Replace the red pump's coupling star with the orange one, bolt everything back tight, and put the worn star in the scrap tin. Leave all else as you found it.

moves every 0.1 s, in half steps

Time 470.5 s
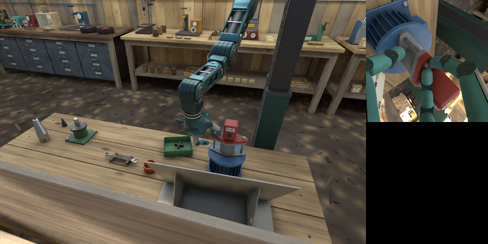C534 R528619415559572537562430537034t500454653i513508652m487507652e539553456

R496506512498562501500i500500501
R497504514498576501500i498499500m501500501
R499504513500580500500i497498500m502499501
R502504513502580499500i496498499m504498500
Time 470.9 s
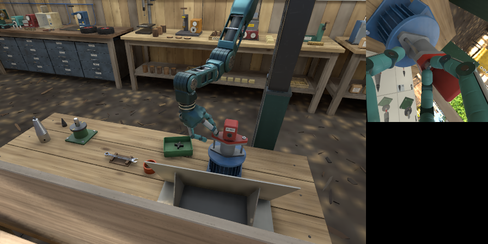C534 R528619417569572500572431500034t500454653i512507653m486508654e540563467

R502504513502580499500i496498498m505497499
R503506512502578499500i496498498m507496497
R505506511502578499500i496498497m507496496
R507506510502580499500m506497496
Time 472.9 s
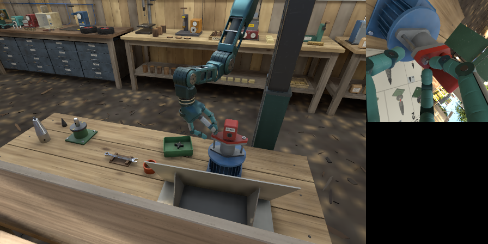C534 R528616417569572490571430489032t500454653i511507653m488507653e542567473

R506502487501386502500
R507508488498394501500
R504514492498432501500
R502518499500480500500
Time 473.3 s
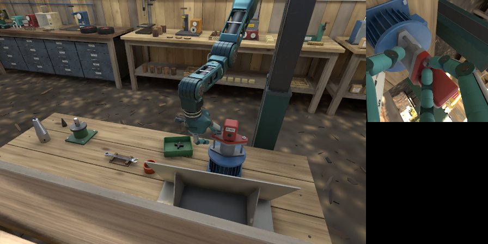C534 R529618415558572538560430539033t500454653i512507653m488507653e539554456

R498514508500528500500
R496506512498562501500i500500499
R497504514500578500500i498499498m501499499
R499504513500580500500i497498498m502499498
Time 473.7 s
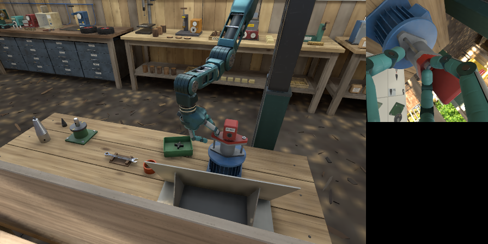C534 R528619416569572510571430511034t500454653i513507652m487508653e539560464

R499504513500580500500i497498498m503498497
R502504513502578499500i497498499m504498498
R503504512502578499500i497498500m505497498
R508504512502580499500m505497499
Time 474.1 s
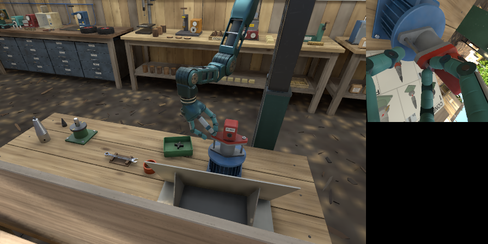C534 R528619418563572471566431471033t500454653i512507652m488507652e544571478

R509504511502580499500i497498501m505497500
R511504509502578499500
R512506507502578499500m503498500
R512504507502574499500m502499499
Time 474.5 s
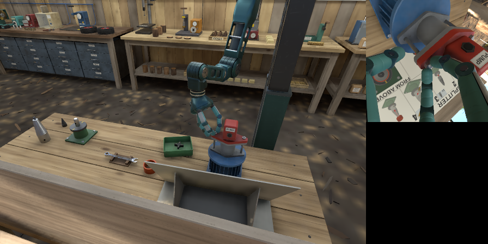C534 R529619419538572442540431440033t500454653i513507654m489507654e554578490

R508494504502546499500i496498500m501499498
R504484502500518500500m499500499
R500486500m498501499
Rm498501500
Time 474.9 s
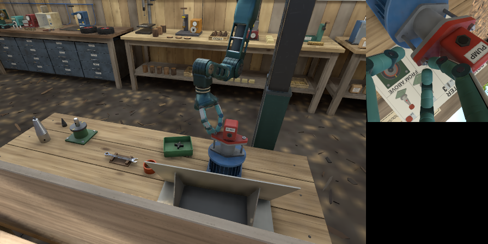C534 R530616419529572437531431435030t500454653i509505654m488507652e558580493

hold
hold
R484488506t500513493i512507486m490506484
R468476509501498502500t500519485i514508483
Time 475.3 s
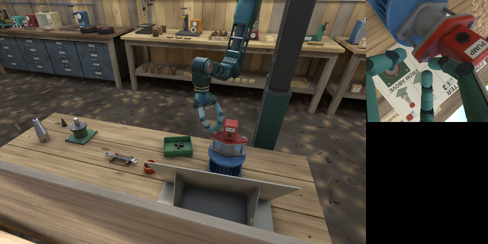C534 R528614419529572437531431435030t500461649i512507647m485508644e557580493

R456470503505486511500
R450470490510470522500
R435466471521460532500t500503497
R424460454533456536500
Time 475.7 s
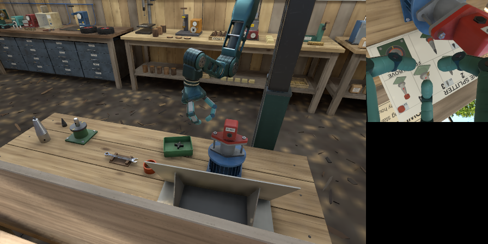C534 R515608416528584453557446438035t500474638i523513637m478513636e549575484

R419454443544460538500t500500499
R419452443548466540500t500500499
R420448445550468543500
R427450452548468543500
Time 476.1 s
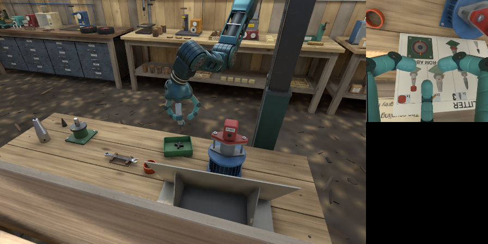C534 R497598406509599492583488445036t500474636i523513637m478513636e540556459

R457466471530480528500
hold
R498500501
R499502503498500501500
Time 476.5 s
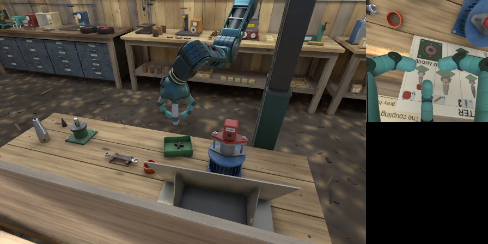C534 R493595404501600502586500449036t500474636i523513637m478513636e539548451

hold
B505500500
B515500500
B526500500
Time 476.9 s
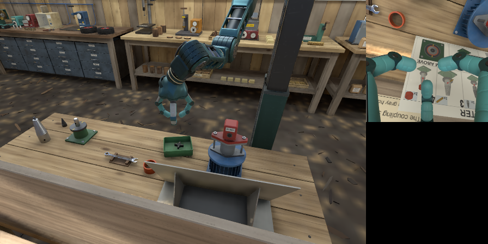C534 R490595405500600502586501449036t500474636i523513637m478513636e537548452

B536500500
B544500501
B552500501
B559500501
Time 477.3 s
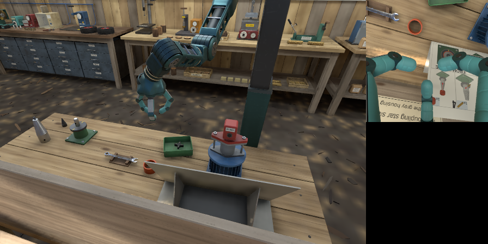C534 R470595412501600501586500449036t500474636i523513637m478513636e519548458

B563500500
B566500500
B568500500
B568500500
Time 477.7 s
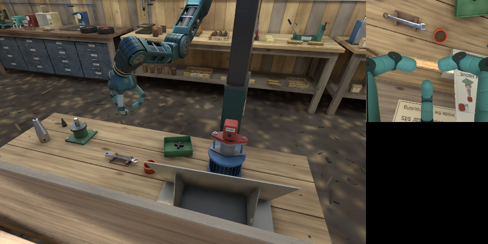C534 R443595422501600501586500449036t500474636i523513637m478513636e493548468

B566500500
B563500500
B557500500
B550500500
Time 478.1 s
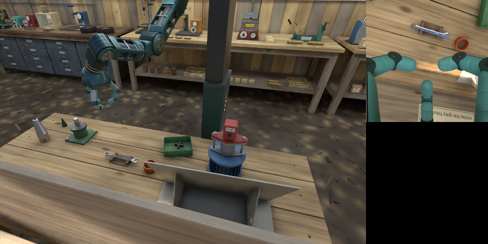C534 R421595430501600501586500449036t500474636i523513637m478513636e467548478

B542500500
B533500500
B524500500
B513500500
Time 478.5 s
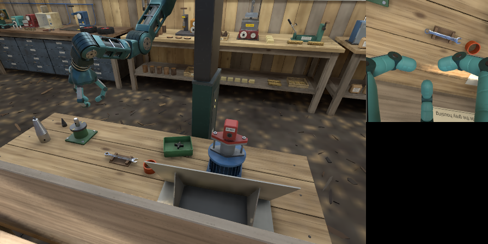C534 R405595436501600501586499449036t500474636i523513637m478513636e453548483

hold
hold
B500500500
R502504499
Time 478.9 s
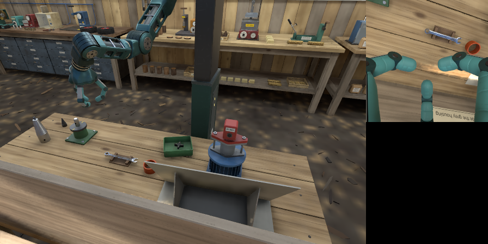C534 R407595435501600501586500450036t500474636i523513637m478513636e452548483

R497514502e500514500
R495526503e500528500
R498534501e500538500
R502540499e500540500
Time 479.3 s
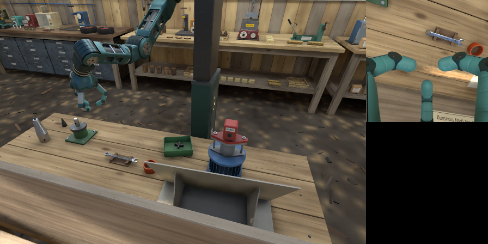C534 R405601436501600501586500450036t500474636i523513637m478513636e452553483

R502548499e500542500
R500552500e501544502
R498546501e500544500
R498544501e500544500
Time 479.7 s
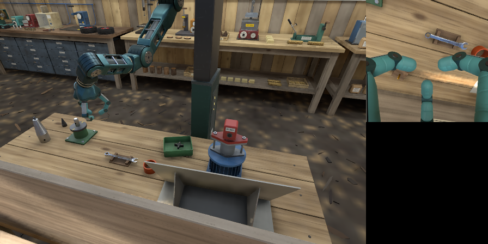C534 R406612436501600501586500450036t500474636i523513637m478513636e452562483

R500542500e500544500
R503544501e500544500
R503540501e500542500
R500540500e500540500
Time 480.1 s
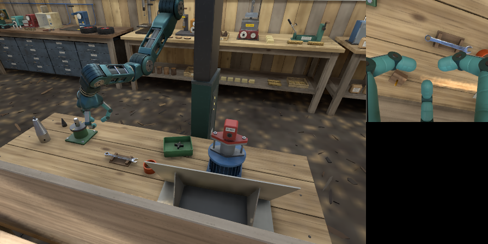C534 R406621436501600501586500450036t500474636i523513637m478513636e452572483

R500538500e500540500
R500540500e500540500
R500538500e500540500
R500540500e500540500
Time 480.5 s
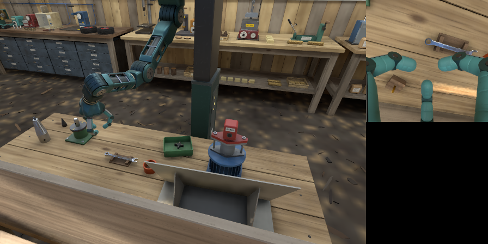C534 R406629436501600501586500450036t500474636i523513637m478513636e452581483

R500540500e500540500
R500540500e500540500
R500540500e500542500
R500542500e500544500
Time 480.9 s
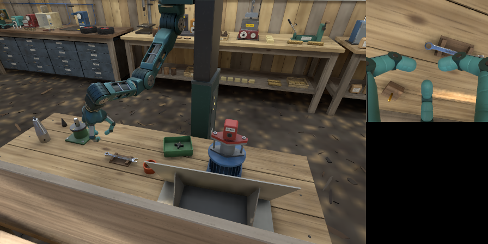C534 R406639435501600501586500450036t500474636i523513637m478513636e452589483

R500542500e500544500
R500540500e500542500
R500536500e500540500
R501530502e499540498
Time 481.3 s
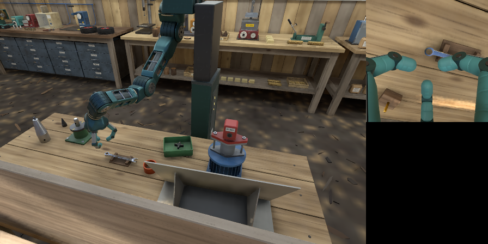C534 R406647435501600501586500450036t500474636i523513637m478513636e452599483

R498520501e500528500
hold
hold
hold
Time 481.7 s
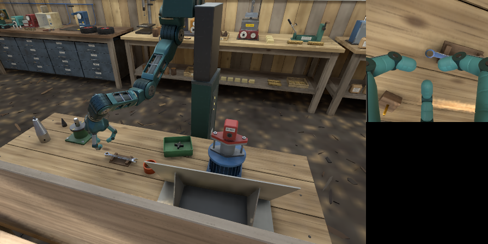C534 R406649435501600501586500450036t500474636i523513637m478513636e452602483

R503502501
hold
hold
R505512497498502501500
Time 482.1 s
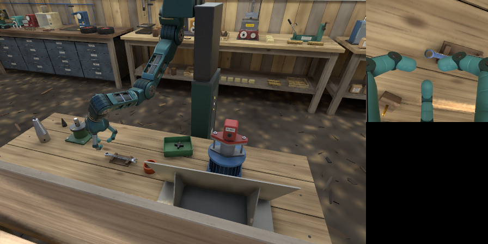C534 R406649435501600501586500449036t500474636i523513637m478513636e452602483

R510524493
R508520494498502501500
R503508498
hold
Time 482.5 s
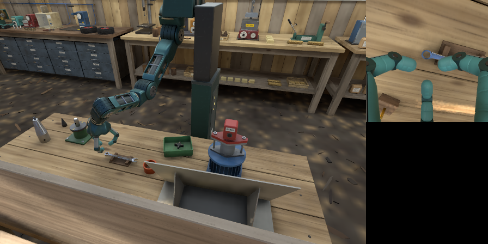C534 R407653434500600500586500448036t500474636i523513637m478513636e453603483

hold
R501520502500502500500
R501540502500506500500
R500548500500508500500
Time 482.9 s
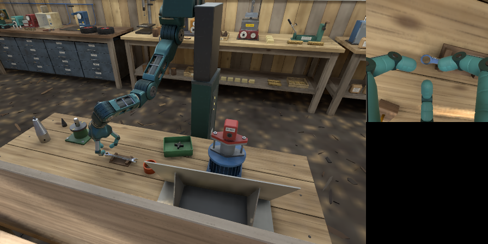C534 R407658435500600500584500446036t500474636i523513637m478513636e453603483

R498542501500506500500
R498534501500504500500
R500526500
R500520500
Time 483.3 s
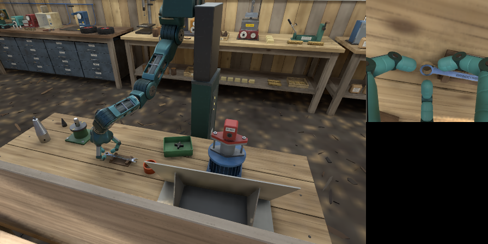C534 R407665435500600500583500444036t500474636i523513637m478513636e453602483

R500520500
R500512500
hold
hold
Rt500505500i496498500m504498500
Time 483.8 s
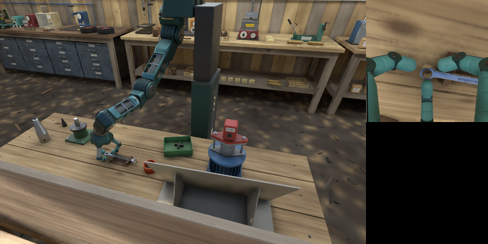C534 R407667435500600500583500444035t500474636i522513636m478513636e453602482

hold
Rm504498500
Rt500503500i496498500m504498500
Rt500503500m504498500
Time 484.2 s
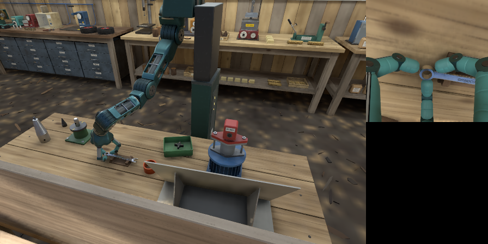C534 R407667435500600500583500444026t500479636i518511636m482511636e453602482

Rt500503500i496498500m504498500
Rt500504500i496498501m504498500
Rt500504500i501500501m499500500
Rt500504500m499500500
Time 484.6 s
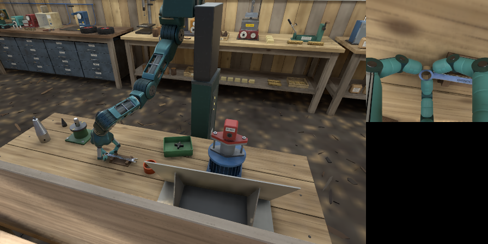C534 R407667435500600500583500444019t500483637i516509637m484509637e453602482

Rt500502498i495497497m506497497
Rt500509493i484491489m517490488
Rt500515487i476486479m525486478
R500502500t500516487i475486477m525486476
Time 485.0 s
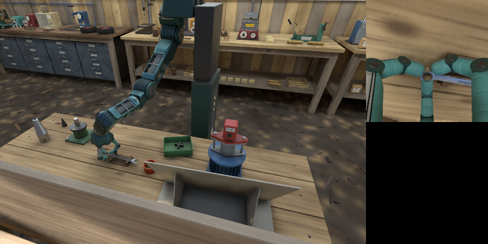C534 R407667435500600500583500444014t500487634i513508634m485508636e453602482

Rt500514489i477487480m525486476
Rt500513491i478488482m526486476
Ri478488482
Ri478488482
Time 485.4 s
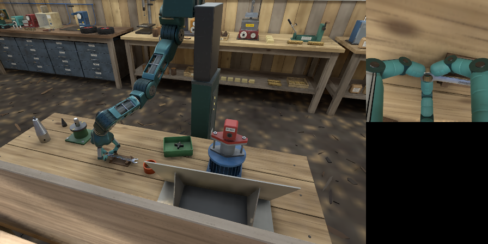C534 R407667435501600500583500444013t500488633i513507633m485508636e453602482

R499494498
R499480498
R499470498
R500466500
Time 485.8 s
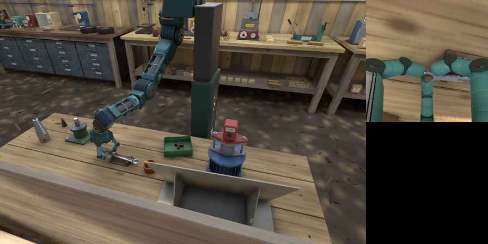C534 R407663434500600500583500444013t500488633i513508634m485508636e453602483

R500464500i477488481m526486475
R500462500t500512493i477488480m526486475
R500462500i477489480m526486475
R500464500i477489479m526486475
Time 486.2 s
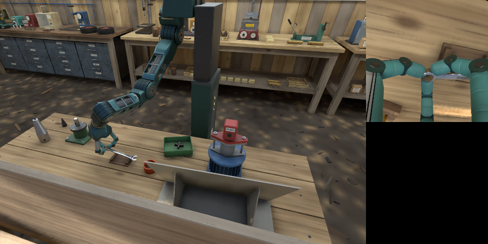C534 R407656434500600500583500444013t500488632i513508635m485508636e453602483

R500474500i477489479m526486475
R500486500i476489479m526486474
Ri476489479m526486474
Ri476489479m526486474
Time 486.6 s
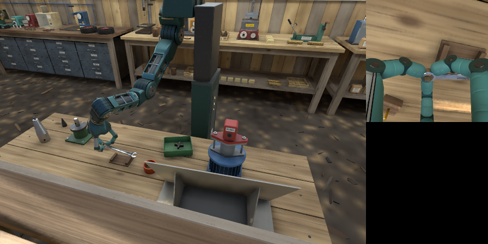C534 R407652434500600500583500444013t500488633i513508635m485508636e453602482

Rt500511493i476489479m526486474
R500498500i476489479m526486474
R500490500i476489479m526486474e500492500
R500480500t500511494i476490479m527486474e500480500
R500468500i476490479m527486474e500468500
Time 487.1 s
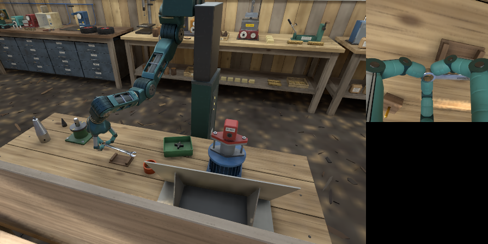C534 R407650434500600500583500444013t500488633i513508635m485508636e453600482

R501460502i476490479m527486474e500462500
R501452502i476490478m527486473e500458500
R500448500i476490479m527486473e500456500
R500452500i476490479m527486473e500458500
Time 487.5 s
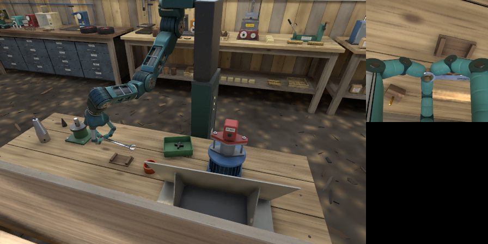C534 R407640434500600500583500444013t500488633i513508635m485508635e453591482

R498458501i476490479m527486473e500460500
R499464503i476490478m527486472e500462500
R500462500t500511494i476490478m527486472e500460500
R500462500i476490478m527486472e500460500
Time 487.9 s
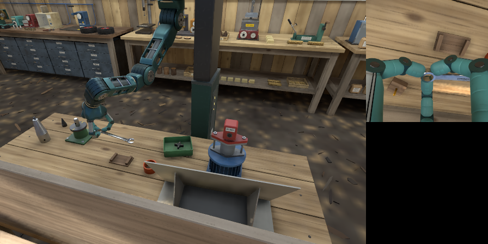C534 R407631434500600500583500444013t500488633i513508635m485508635e453582482

R500462500i476490478m527486472e500460500
R501460502i476490478m527486472e500460500
R501460502i476490478m527486472e500460500
R500458500t500510494i476490478m527486472e500460500
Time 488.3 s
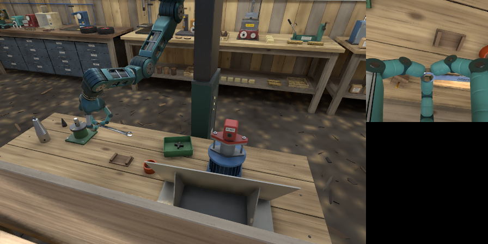C534 R407623434500600500583500444013t500488633i513507634m485508635e453574482

R500460500i476490479m527487473e500460500
R500458500t500510495i475490479m527487473e500460500
R500462500i475490478m527487472e500460500
R500462500i475491478m527486472e500460500
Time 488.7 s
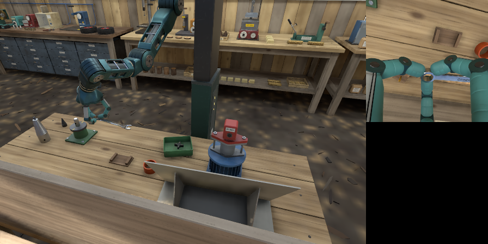C534 R407614434500600500583500444013t500488634i513507634m485508635e453565482

R500460500i475491478m527487472e500460500
R501460502i475491478m527487473e500462500
R501460502i475491479m527487473e500462500
R500462500i475491479m527487473e500460500
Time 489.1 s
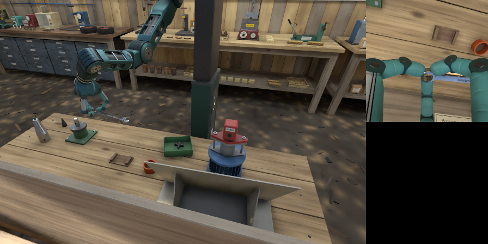C534 R407607434500600500583500444013t500488634i513507634m486508635e453557482

R500462500i475491478m527487472e500460500
R500466500i475491478m527487472e501462502
R500474500i475491478m527487472e501466502
R501486502i475491478m527487473e501478502
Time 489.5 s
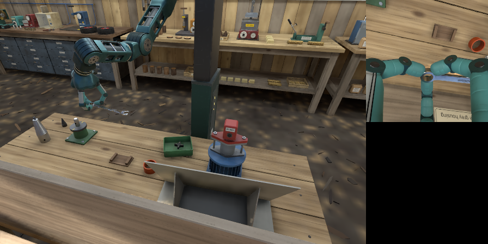C534 R407599434500600500583500444013t500488634i513507634m486508635e453548482

Ri475491478m526487473
Ri475491478m526487473
Ri475491478m527487473
Ri475491478m527487473
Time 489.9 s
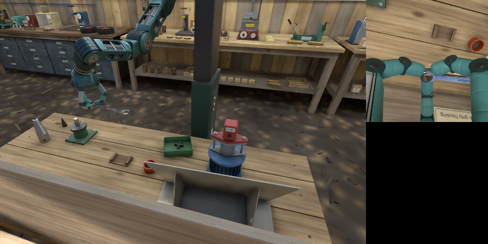C534 R407598435500600500583500444013t500488634i513507634m486508635e453548482

Ri475491478m527487473
R502496489498484497500t500510495i475491478m527487473
R508492466494450492500i475491478m527487473
R512488449495424489500i475491478m527487473
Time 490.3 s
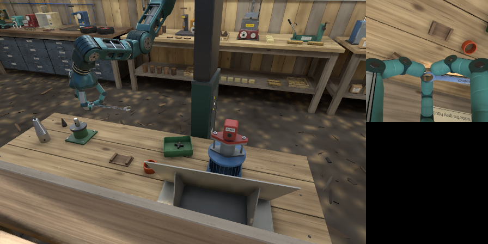C534 R408597430504600499594496465013t500488634i513507634m486508635e453548482

R514486445495414489500i475491478m527487473
R516486444493414490500i475491478m527487473
R517486446492414491500i475491478m527487473
R514488457493430493500i475491478m527487473
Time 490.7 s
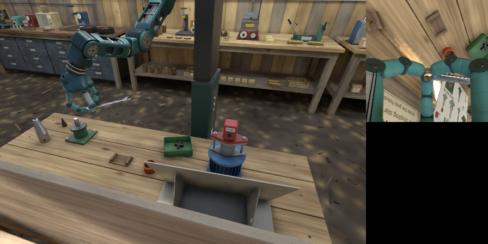C534 R412595418512599500595489528013t500488634i513507634m486508635e453545481

R507494478495464496500i475492478m527487473
Rt500509495i475492478m527487473
Ri475492478m527487473
Ri475492478m527487473
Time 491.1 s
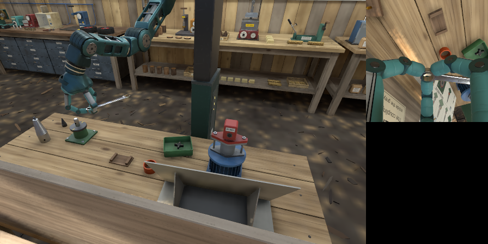C534 R412594416513599500592488537013t500487634i513507634m486508635e452545481

Ri475492478m527487473
Ri475492478m527487473
Ri475492478m527487473 B495500500
Ri475492478m527487473 B486500500
Ri475492478m527487472 B475500500
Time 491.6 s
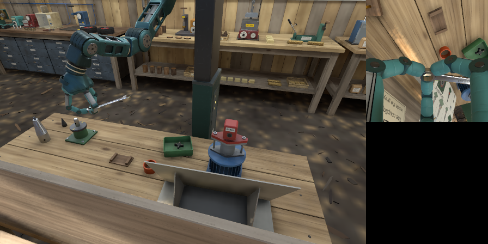C534 R413594416513599499592488536013t500487634i513507634m486508635e454545480

R508496497501500502500i475492478m527487472 B465500500
Ri475492478m527487472 B456500500
Ri475492478m527487472 B448500500
Ri475492479m527487473 B442500500
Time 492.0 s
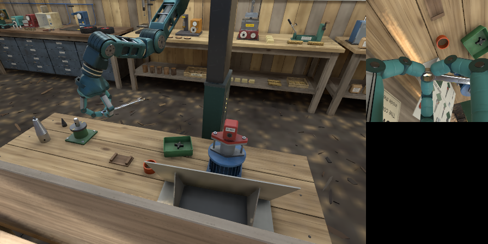C534 R429594410513599500592488536013t500487634i513507634m486508635e471545474

Ri475492479m527487473 B437500500
Ri475492479m527487473 B434500500
Ri475492478m527487472 B433500500
Ri475492479m527488473 B433500500
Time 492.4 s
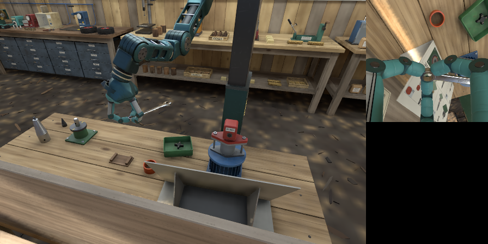C534 R458594400512599500592488536013t500487634i513507634m486508635e498545464

Ri475492479m527488473 B435500500
Ri474492479m527488473 B439500499
Ri474493479m527488473 B445500499
Ri474493479m527488473 B452500500
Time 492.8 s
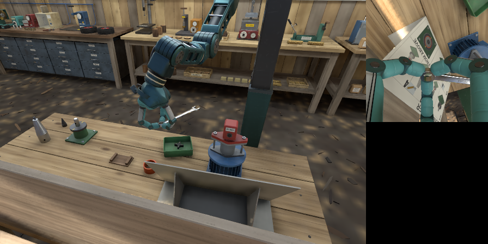C534 R483594390512599500593489536013t500487634i513507634m486508635e523545455

Rt499509496i474493479m527488473 B460500500
Ri474493479m527488473 B470500500
Ri474493479m527488473 B481500500
Ri474493478m527488472 B491500500
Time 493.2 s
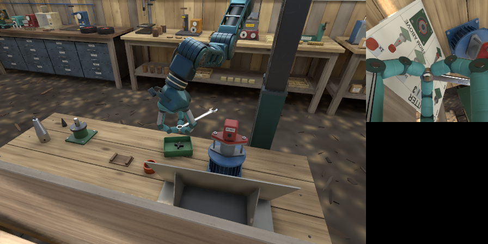C534 R497594385512599500593489536013t500487635i513507634m486508635e536545450

Ri474493479m527488473
Ri474493479m527488473
Ri474493479m527488473
Ri474493479m527488473
